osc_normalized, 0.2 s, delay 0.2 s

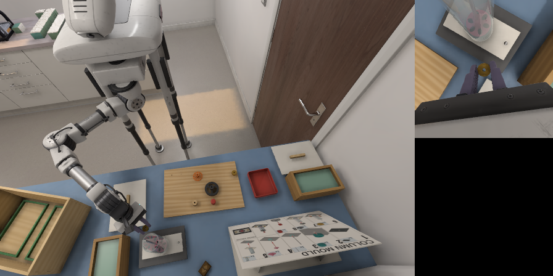R 819 23 69, 31 30 -91, 69 -72 0, 24. Base. Camera 984 314 932, -55 3 -83, 15 99 -5

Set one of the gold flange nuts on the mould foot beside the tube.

[0.067, -0.021, -0.036, -0.006, 0.009, 0.014, 1.00, 0.000, 0.000, 0.000]
